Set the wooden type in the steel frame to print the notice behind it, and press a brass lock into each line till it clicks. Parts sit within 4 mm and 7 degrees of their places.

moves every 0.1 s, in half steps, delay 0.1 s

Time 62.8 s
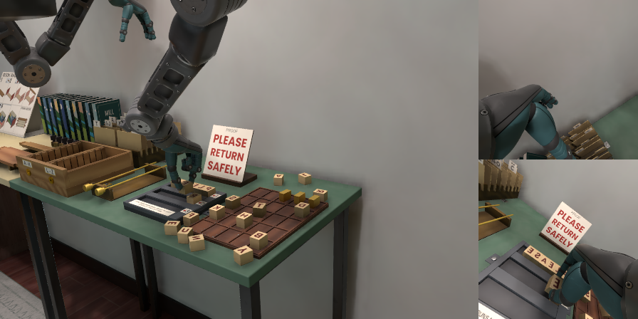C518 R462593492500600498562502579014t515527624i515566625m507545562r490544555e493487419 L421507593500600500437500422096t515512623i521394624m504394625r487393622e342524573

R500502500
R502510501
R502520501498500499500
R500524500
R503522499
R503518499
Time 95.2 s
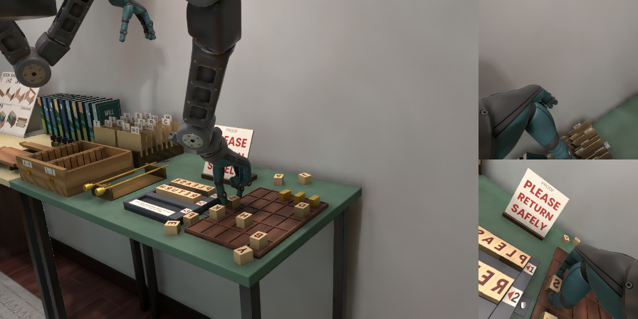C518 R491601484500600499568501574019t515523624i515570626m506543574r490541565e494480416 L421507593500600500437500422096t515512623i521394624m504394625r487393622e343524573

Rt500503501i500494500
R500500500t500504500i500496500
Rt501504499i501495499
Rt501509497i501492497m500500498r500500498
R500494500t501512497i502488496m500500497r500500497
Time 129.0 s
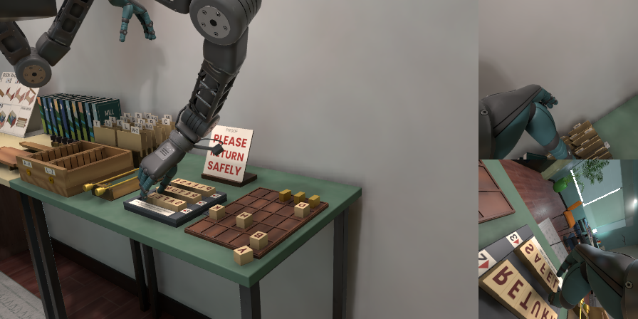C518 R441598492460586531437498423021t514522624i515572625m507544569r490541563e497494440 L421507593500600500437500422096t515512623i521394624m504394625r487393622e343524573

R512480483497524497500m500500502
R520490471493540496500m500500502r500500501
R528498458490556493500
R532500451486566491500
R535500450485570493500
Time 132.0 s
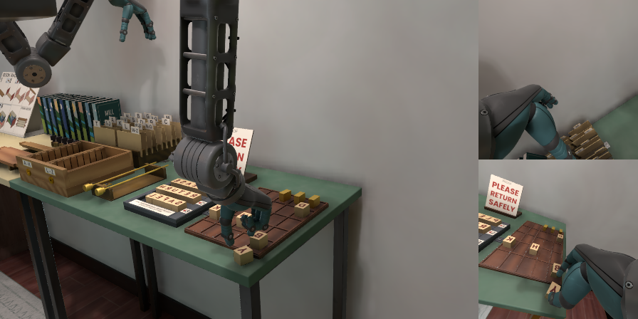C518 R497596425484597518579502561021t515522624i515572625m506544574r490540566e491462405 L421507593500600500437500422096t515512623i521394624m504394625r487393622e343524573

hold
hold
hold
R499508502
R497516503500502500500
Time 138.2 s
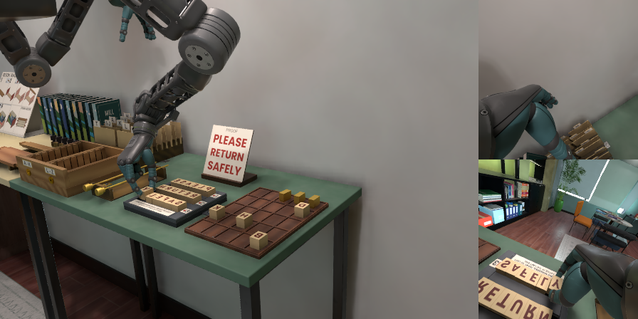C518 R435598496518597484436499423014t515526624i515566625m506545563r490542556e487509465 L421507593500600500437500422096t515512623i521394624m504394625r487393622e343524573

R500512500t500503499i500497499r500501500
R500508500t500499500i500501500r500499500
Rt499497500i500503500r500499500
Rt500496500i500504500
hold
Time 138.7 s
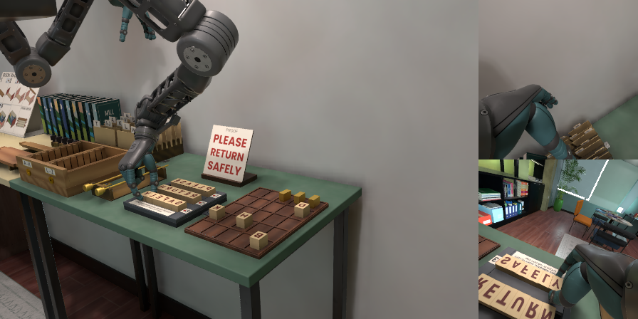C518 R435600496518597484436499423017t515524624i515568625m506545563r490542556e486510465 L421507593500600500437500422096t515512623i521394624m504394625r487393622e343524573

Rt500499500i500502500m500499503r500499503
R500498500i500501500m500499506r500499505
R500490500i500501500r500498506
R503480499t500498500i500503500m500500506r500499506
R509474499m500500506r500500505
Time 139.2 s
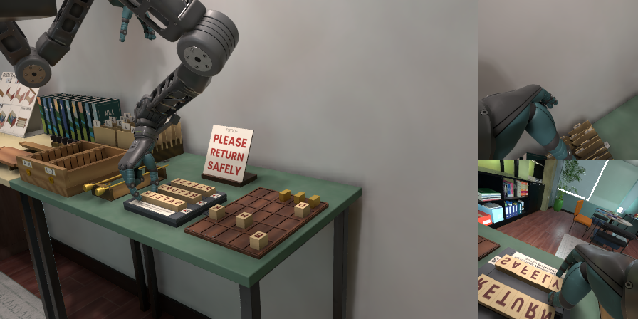C518 R435600496518597485436499423020t515522624i515571625m506544568r490541561e487510465 L421507593500600500437500422096t515512623i521394624m504394625r487393622e343524573

R518472497
R537480495502500501500
R559492491503500503500m500500501r500500501
R584498487503500505500
R602500484503498505500
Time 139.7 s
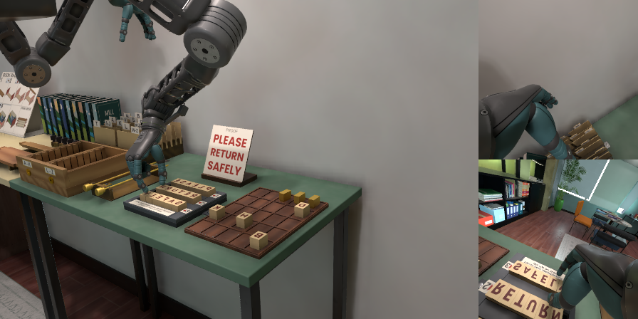C518 R442594495517598486436500423023t515520624i515574625m506544574r490540566e491505461 L421507593500600500437500422096t515512623i521394624m504394625r487393622e343524573

R613500481505498506500
R617500480505500506500
R617500480505500506500
R617500482505498506500
R617498482505498506500
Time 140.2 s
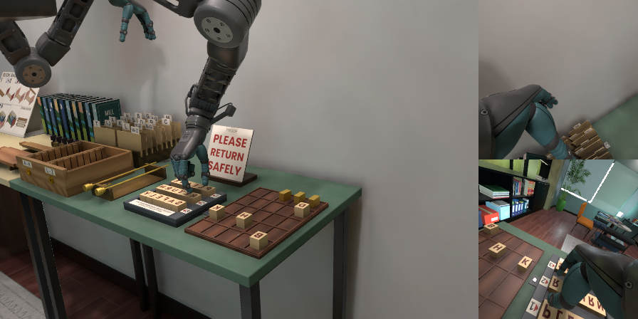C518 R468595491513599489437500423023t515520624i515574625m506543574r490540566e498495450 L421507593500600500437500422096t515512623i521394624m504394625r487393622e343524573

R617498482504500508500
R615500482505500506500
R615500482506498506500
R615500482506498506500
R617500482505498506500
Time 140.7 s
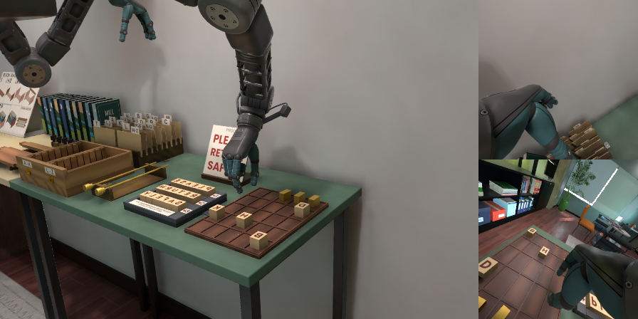C518 R502595486506600495438500422023t515520624i515574625m506543574r490540566e500489446 L421507593500600500437500422096t515512623i521394624m504394625r487393622e343524573

R614500484505498506500
R610500484505498506500
R595502484503500503500
R577504489503500503500
R552508493
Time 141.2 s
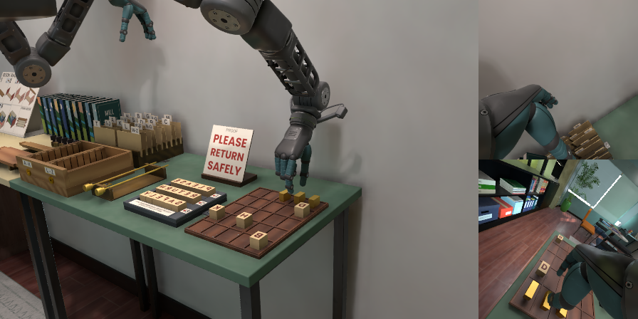C518 R531595482500600499438499421023t515520624i515574625m506543574r490540566e500491453 L421507593500600500437500422096t515512623i521394624m504394625r487393622e343524573

R530508497
R513506498
hold
hold
R501500498500500500500
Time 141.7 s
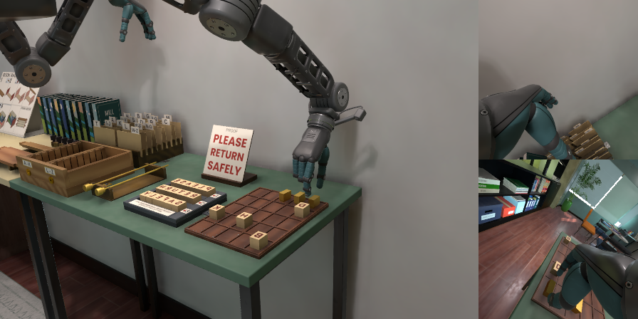C518 R539597481500600500439500421023t515520624i515574625m506543574r490540566e499494461 L421507593500600500437500422096t515512623i521394624m504394625r487393622e343524573

hold
hold
R500510500502500501500
R500520500
R498526499
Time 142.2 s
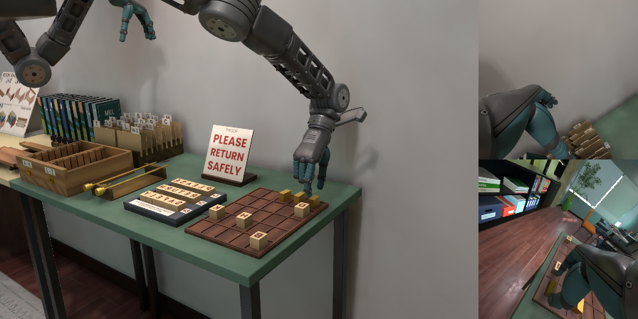C518 R540598480499600501438500421023t515520624i515574625m506543574r490540566e498494461 L421507593500600500437500422096t515512623i521394624m504394625r487393622e343524573

R498522499t500504500i500495500
R500516500
R500510500
Rt500503500i500495500
R500502500t500503500
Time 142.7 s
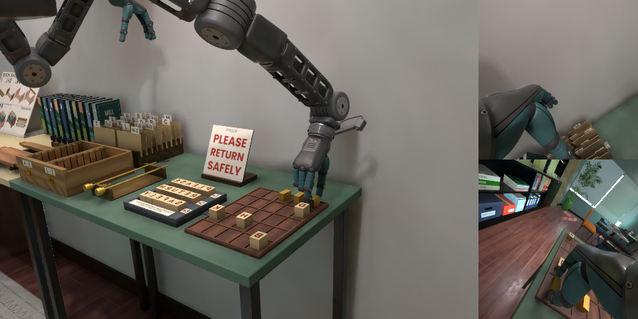C518 R539603480499600501439500421017t515524624i515569625m506543574r490540566e496498466 L421507593500600500437500422096t515512623i521394624m504394625r487393622e343524573

Ri500495500
Rt500501500i500498500
R500498500t500506499i501493498m500500499r500500499
R500492500t501512497i502488496m500500497r500500497
R500480500t501514497i502487496
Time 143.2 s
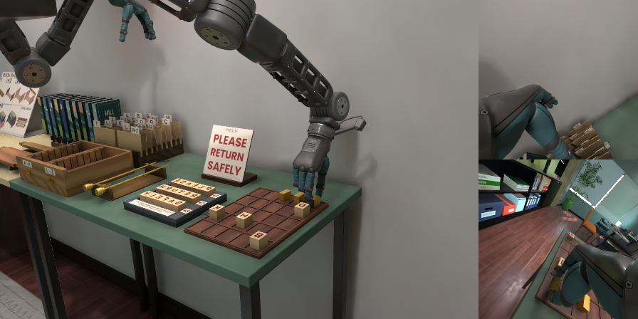C518 R539603480499600501439500421015t515525624i515566626m507543574r490540566e495498466 L421507593500600500437500422096t515512623i521394624m504394625r487393622e343524573

R500464500t501515496i501487496m500500497r500500497
R493456502m500500497r500500497
R479462508m500500497
R459476516m500500497r500500497
R437488528
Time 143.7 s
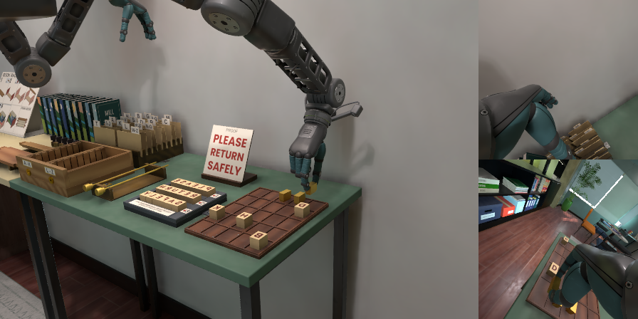C518 R536594482500600501439500421013t515526624i515565625m507544568r490540561e500491456 L421507593500600500437500422096t515512623i521394624m504394625r487393622e343524573

R420496535m500500497r500501497
R405500541
R398502545m500500497r500501498e502498494
R395500547
R395500549m500501498r500501499
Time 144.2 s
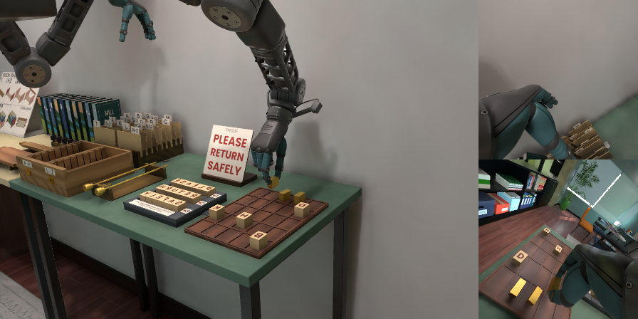C518 R513593492499600500439500421013t515526624i515565625m507544564r490542557e501489450 L421507593500600500437500422096t515512623i521394624m504394625r487393622e343524573

R393500546
R393500546
R395500547
R393500548
R393500548
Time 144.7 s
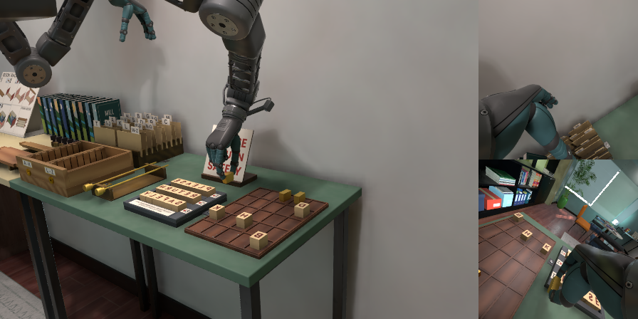C518 R484592504499600500438500421014t515526624i515565625m507545563r490542556e499493454 L421507593500600500437500422096t515512623i521394624m504394625r487393622e343524573

R395500547
R398500545
R400500544
R413502537
R430502530
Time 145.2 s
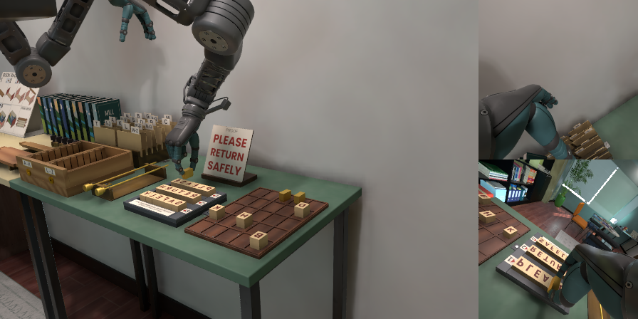C518 R457592516499600500438499421014t515526624i515565625m507545563r490542556e495500464 L421507593500600500437500422096t515512623i521394624m504394625r487393622e343524573

R454506521
R473508512
R488506505
hold
hold
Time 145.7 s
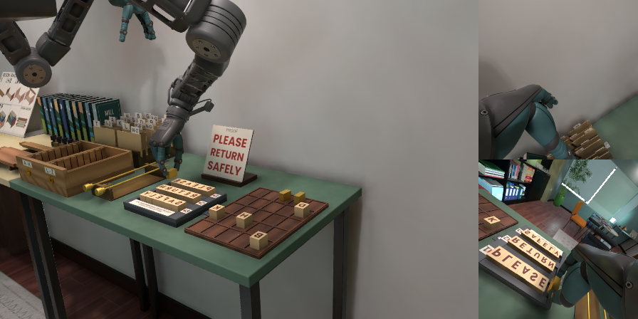C518 R447594520498600500438499421014t515526624i515565625m507545563r490542556e490504470 L421507593500600500437500422096t515512623i521394624m504394625r487393622e343524573

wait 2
R499510502499500496500
R498518499500500494500
R498520499
R501516498
R503516499
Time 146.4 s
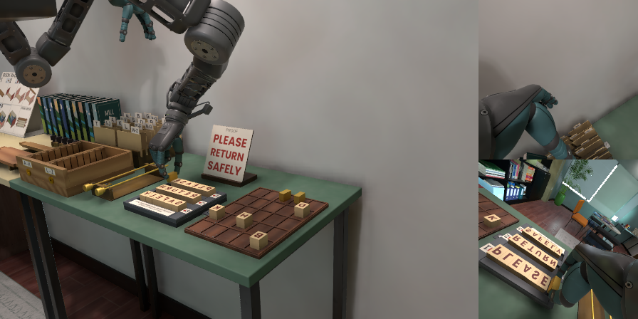C518 R447597520501600500438501421014t515526624i515565625m507545563r490542556e489505471 L421507593500600500437500422096t515512623i521394624m504394625r487393622e343524573

R503516499t500510498i501490498
R501514498t500503499i500497499
R500510500t500499500i500501500
Rt500497500i500503500
Rt500497500
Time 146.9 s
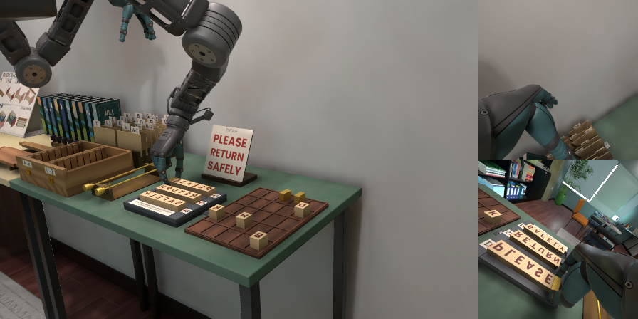C518 R448600519501600500438501421015t515525624i515566625m507545563r490542556e488506472 L421507593500600500437500422096t515512623i521394624m504394625r487393622e343524573

hold
Ri500502500m500500502r500499501
R500498500i500502500m500499506r500499505
R500490500i500502500r500499505
R502482501t500497500i500504500m500500506r500499506
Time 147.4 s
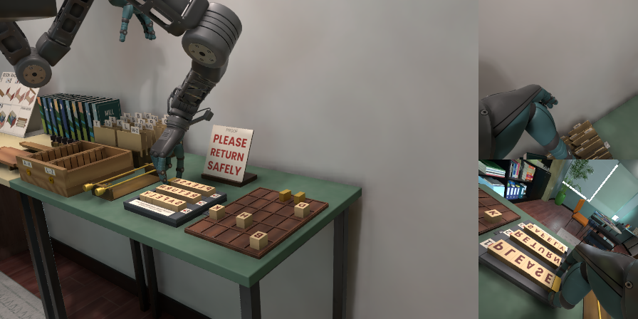C518 R448600519501600500438501421020t515523624i515570625m507544567r490541559e488506472 L421507593500600500437500422096t515512623i521394624m504394625r487393622e343524573

R507474498i500503500m499500506r500499505
R517472493
R536480484500502500500r500500502
R555492478500504500500
R579498470500504500500m500500501
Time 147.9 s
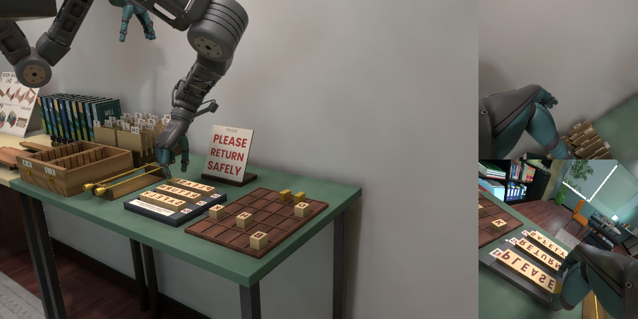C518 R453595517501600500437501422024t515520624i515574625m506543573r490540565e492503469 L421507593500600500437500422096t515512623i521394624m504394625r487393622e343524573

R595500465499506502500
R606500462499506502500
R609500461500506500500
R609500459500506500500
R610500457499506502500
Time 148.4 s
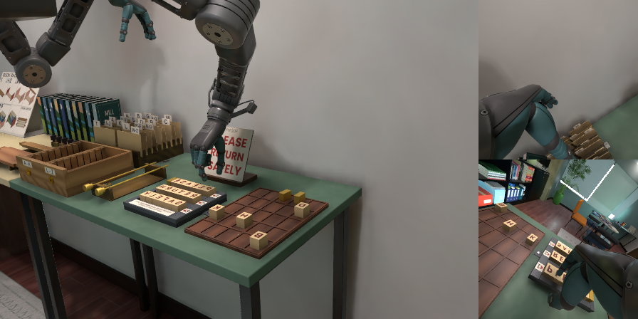C518 R479595508501600501434501425024t515520624i515574625m506543574r490540566e497497458 L421507593500600500437500422096t515512623i521394624m504394625r487393622e343524573

R609500459499504502500
R609500461500504500500
R607500460500506500500
R602500461500506500500
R588502467500504500500
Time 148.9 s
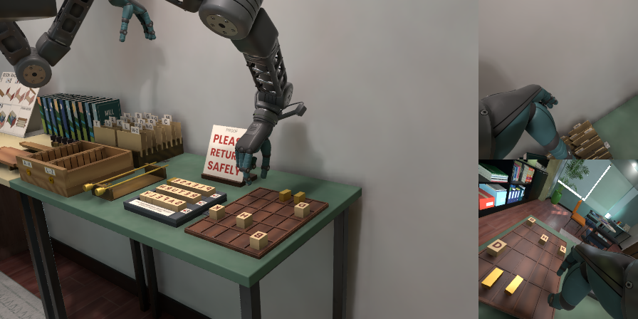C518 R508595497499600500430500429024t515520624i515574625m506543574r490540566e500493453 L421507593500600500437500422096t515512623i521394624m504394625r487393622e343524573

R571504474500504500500
R548508482
R529510488
R513506493
hold
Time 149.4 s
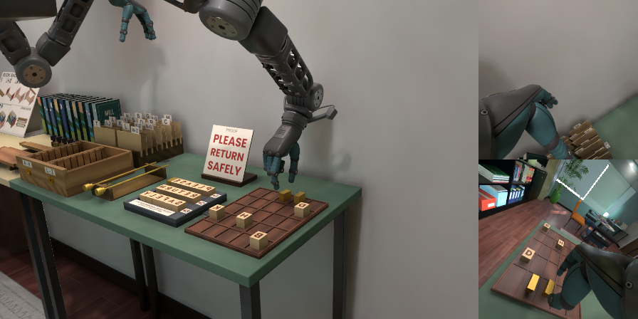C518 R523597492499600501428500430024t515520624i515574625m506543574r490540566e499493456 L421507593500600500437500422096t515512623i521394624m504394625r487393622e343524573

R500500500
hold
R499502502
R502510501
R502520501
R500524500498502499500
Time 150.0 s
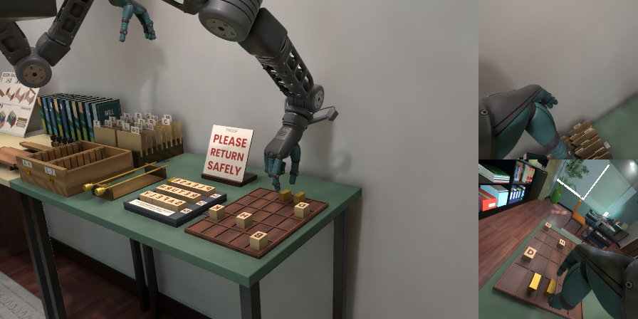C518 R523597492499600501428500430024t515520624i515574625m506543574r490540566e499494457 L421507593500600500437500422096t515512623i521394624m504394625r487393622e343524573

R500522500t500504500i500495500
R500516500500500500500
R500510500i500495500
Rt500503500i500495500
Rt500503501i500495500
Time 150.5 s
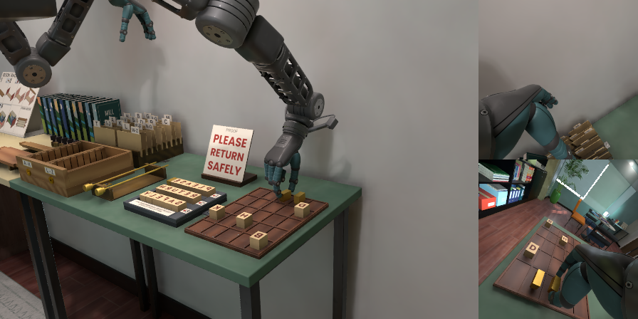C518 R523603492499600500428500431018t515523624i515569625m506543574r490540566e497497461 L421507593500600500437500422096t515512623i521394624m504394625r487393622e343524573

Ri500495500
Rt500501500i500499500
Rt501505499i501494499
R500492500t501510497i501489497m500500497r500500497
R500482500t501514496i502485495
R498466499m500500497r500500497
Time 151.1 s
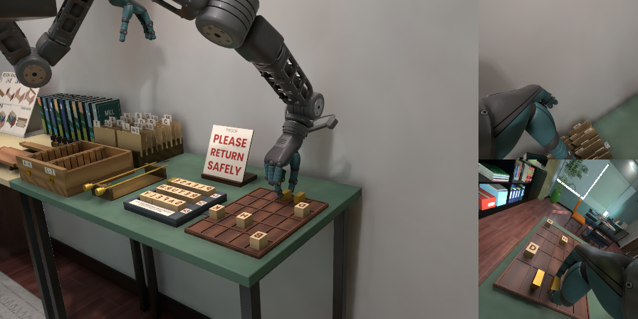C518 R523602492499600500428500431014t515526624i515566626m506543573r490541565e497497461 L421507593500600500437500422096t515512623i521394624m504394625r487393622e343524573

R493456502t501515496i502486496m500500497r500500497
R478460504m500500497
R460474508500498500500m500500497r500500497e512478476
R435488513499496502500
R418496520499496502500m500500497r500501497
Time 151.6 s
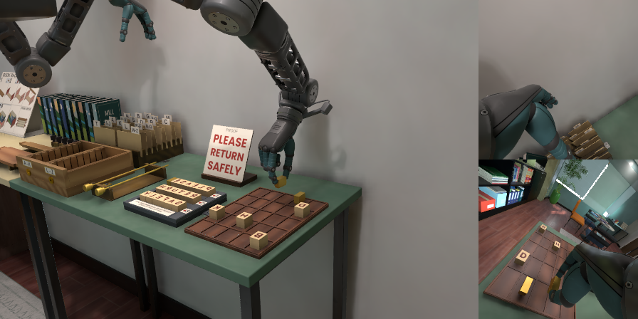C518 R519593493500600500428500430013t515526624i515565625m506544568r490541560e500491453 L421507593500600500437500422096t515512623i521394624m504394625r487393622e343524573

R401502521500496500500
R392500523500494500500m500500497r500501498
R390500524500494500500
R389500526499496502500m500501498r500501499
R389500526499496502500
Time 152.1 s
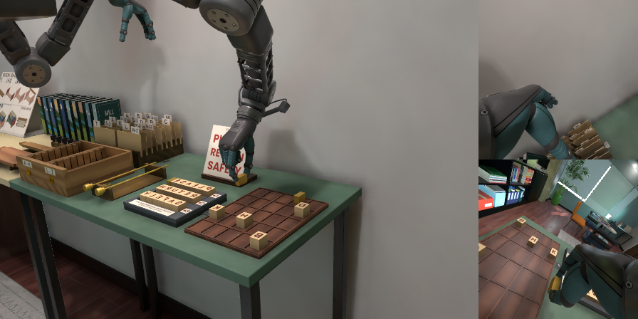C518 R493592498500600500432500427013t515526624i515565625m506544564r490542557e500491450 L421507593500600500437500422096t515512623i521394624m504394625r487393622e343524573

R387500525502494501500
R387500525502494501500
R390500524499494502500
R392500525
R394500523500496500500
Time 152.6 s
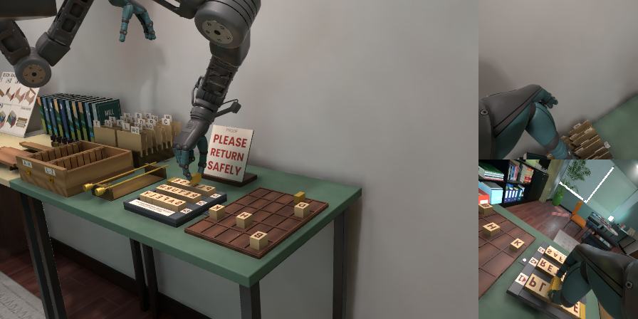C518 R463592505499600500435499424014t515526624i515565625m506545563r490543556e497497455 L421507593500600500437500422096t515512623i521394624m504394625r487393622e343524573

R410502520500496500500
R428502515501496503500
R453506510
R471508506500498500500
R487506502
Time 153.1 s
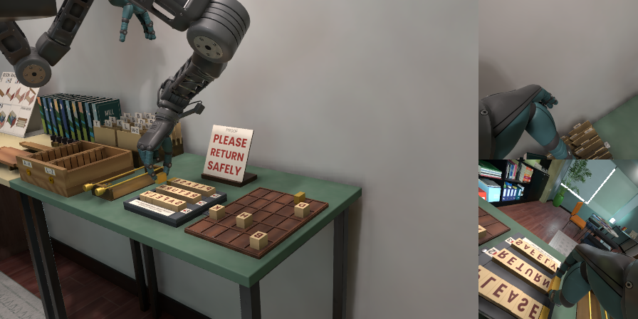C518 R441593509498600500438499422014t515526624i515565625m506545563r490543556e492504463 L421507593500600500437500422096t515512623i521394624m504394625r487393622e343524573

hold
hold
R502498501
hold
hold
R500510500
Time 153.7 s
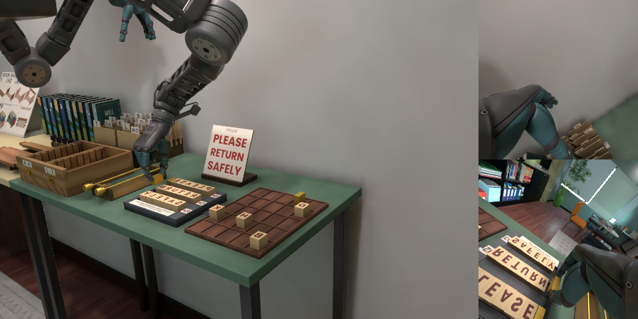C518 R439593510498600500438499421014t515526624i515565625m506545563r490543556e491505464 L421507593500600500437500422096t515512623i521394624m504394625r487393622e343524573

R501520498497502501500
R501520498
R503516499
R503516499
R501516498t501511497i502489497
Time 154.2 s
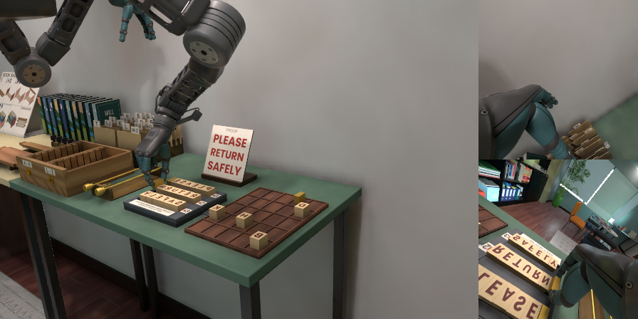C518 R440597509498600499438497422014t515526624i515565625m506545563r490543556e490506465 L421507593500600500437500422096t515512623i521394624m504394625r487393622e343524573

R500514500t500504499i500496499
R500510500t500499500i500501500
Rt500497500i500503500
Rt500496500i500504500
hold
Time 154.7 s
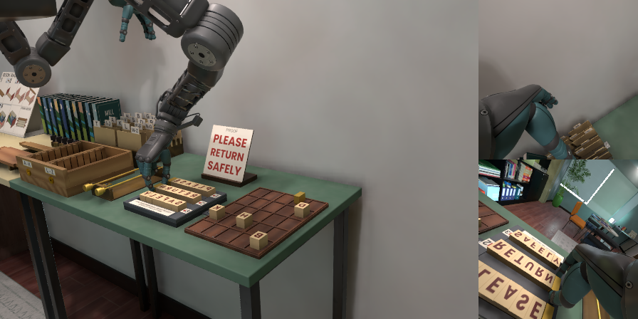C518 R440600509498600498438497422016t515525624i515567625m506545563r490543556e489507465 L421507593500600500437500422096t515512623i521394624m504394625r487393622e343524573

Rt500499500i500503500m500500501r500500501
R500498500m500499505r500498505
R500492500m500500506r500498506
R500484500t500498500i500503500m500500506r500498506
R504474499m500500506r500500505
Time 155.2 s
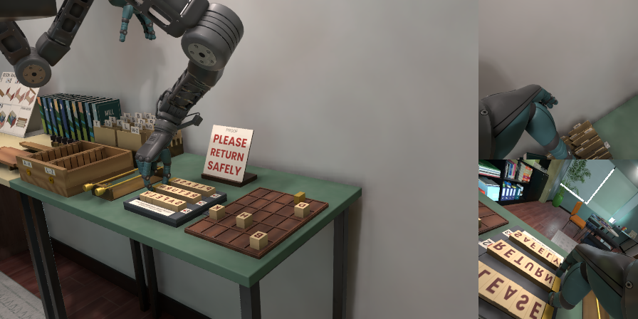C518 R440600509498600499438497422021t515522624i515571625m506544567r490541561e489507465 L421507593500600500437500422096t515512623i521394624m504394625r487393622e343524573

R513470498m500499504e517480493
R530478493m500500503r500500502
R546490487
R567498481
R584500478
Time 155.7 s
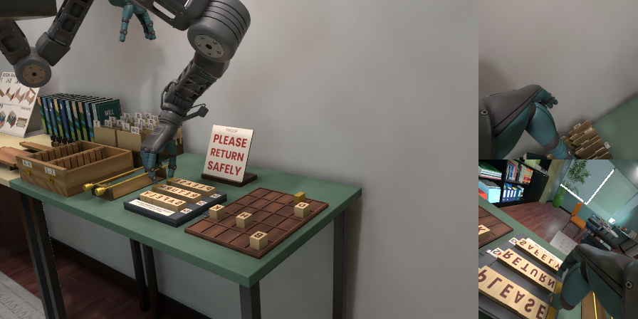C518 R445594508498600499438498422024t514520624i515574625m506544574r490540566e493503462 L421507593500600500437500422096t515512623i521394624m504394625r487393622e343524573

R598500476
R603500474
R605500474
R605500474
R605500474
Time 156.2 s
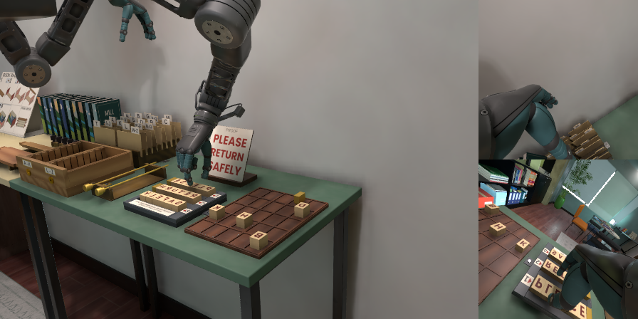C518 R471594502498600499437498422024t514520624i515574625m506544574r490540566e498496454 L421507593500600500437500422096t515512623i521394624m504394625r487393622e343524573

R605500472501500498500
R605500474
R605502474
R605502474
R605500474501498498500
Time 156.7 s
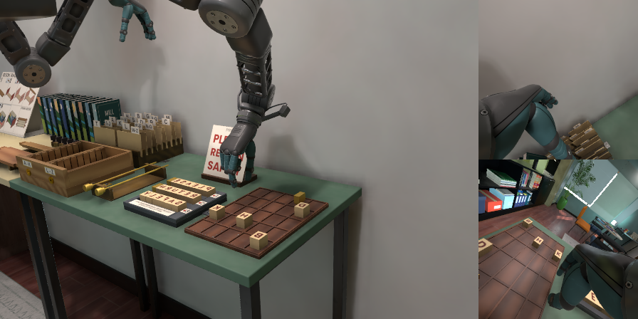C518 R499595495498600499438498422024t514520624i515574625m506544574r490540566e500491451 L421507593500600500437500422096t515512623i521394624m504394625r487393622e343524573

R602498476
R596500476
R580504479
R564506484
R543508490
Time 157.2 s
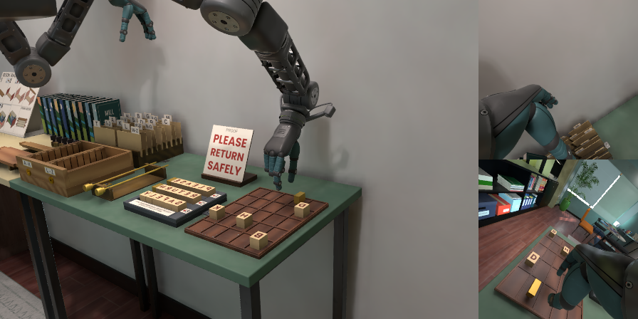C518 R525595488499600500438499421024t514520624i515574625m506544574r490540566e500491455 L421507593500600500437500422096t515512623i521394624m504394625r487393622e343524573

R527508494
hold
hold
R500500500
R500500500502500501500
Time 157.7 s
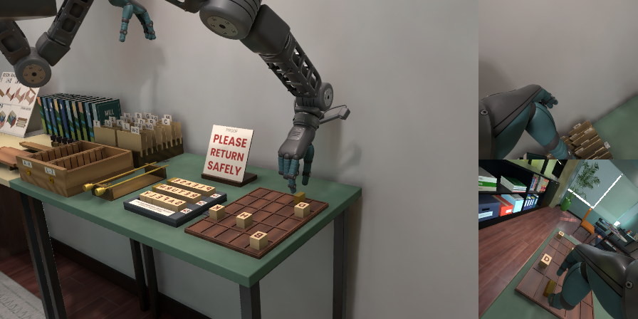C518 R531597487499600500438499421024t514520624i515574625m506544574r490540566e499493459 L421507593500600500437500422096t515512623i521394624m504394625r487393622e343524573

hold
hold
R500510500
R501520498
R498526499
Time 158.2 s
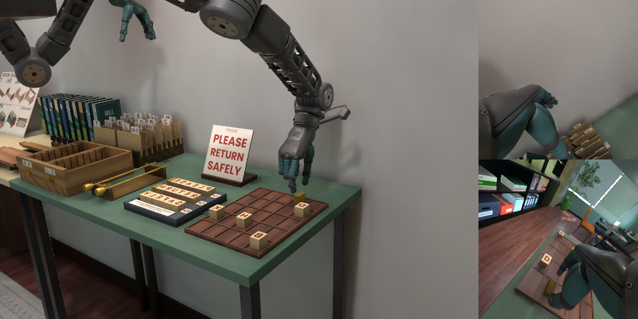C518 R532597487499600500438500421024t514520624i515574625m506544574r490540566e499493459 L421507593500600500437500422096t515512623i521394624m504394625r487393622e343524573

R500522500t501504501i500495500
R499516502
R500510500t500504500i500495500
R500506500t500505500i500495500
Rt500505500i500495500
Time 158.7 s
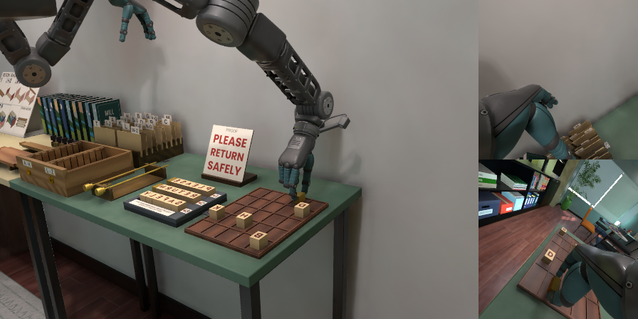C518 R531603487499600500438500421018t515524625i515570625m506544574r490540566e497496463 L421507593500600500437500422096t515512623i521394624m504394625r487393622e343524573

Rt500505500i500495500
Rt500503499i500496499
R500498500t500508497i501491497m500500498r500500498
R500490500t501514496i502486496m500500497r500500497
R500480500i502486496m500500497r500500497
